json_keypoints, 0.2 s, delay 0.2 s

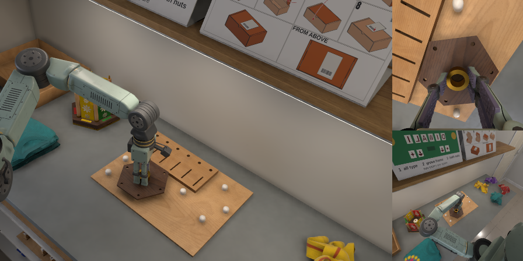R 623 -173 53, 0 0 -100, -92 -40 0, 40. Base. Camera -28 -775 1025, 63 41 -66, 61 -79 9
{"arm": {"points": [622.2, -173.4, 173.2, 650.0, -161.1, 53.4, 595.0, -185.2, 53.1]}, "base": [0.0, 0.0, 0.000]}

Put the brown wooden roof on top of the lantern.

{"arm": {"points": [640.3, -127.9, 250.3, 661.8, -116.7, 130.2, 618.0, -139.7, 130.4]}, "base": [0.1, 0.0, 0.000]}
